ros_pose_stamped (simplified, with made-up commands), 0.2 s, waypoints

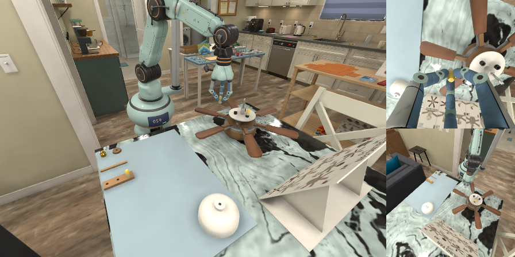R 478 170 240, 1 0 -100, 25 97 0, 11, tips 0 -12 146, 12 7 146, -12 6 146. Base. Camera 1042 -300 574, -71 41 -57, 50 86 0
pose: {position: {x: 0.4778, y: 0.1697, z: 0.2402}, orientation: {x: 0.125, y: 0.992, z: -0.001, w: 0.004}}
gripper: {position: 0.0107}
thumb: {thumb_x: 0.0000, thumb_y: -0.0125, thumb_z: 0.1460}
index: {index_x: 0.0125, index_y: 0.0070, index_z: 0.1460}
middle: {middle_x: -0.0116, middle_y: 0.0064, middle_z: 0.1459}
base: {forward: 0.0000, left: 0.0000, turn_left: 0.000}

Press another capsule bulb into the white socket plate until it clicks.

pose: {position: {x: 0.4739, y: 0.2303, z: 0.2542}, orientation: {x: 0.112, y: 0.994, z: 0.005, w: 0.003}}
gripper: {position: 0.0000}
thumb: {thumb_x: 0.0000, thumb_y: -0.0022, thumb_z: 0.1409}
index: {index_x: -0.0009, index_y: 0.0004, index_z: 0.1388}
middle: {middle_x: 0.0004, middle_y: -0.0004, middle_z: 0.1392}
base: {forward: 0.0000, left: -0.0001, turn_left: 0.000}
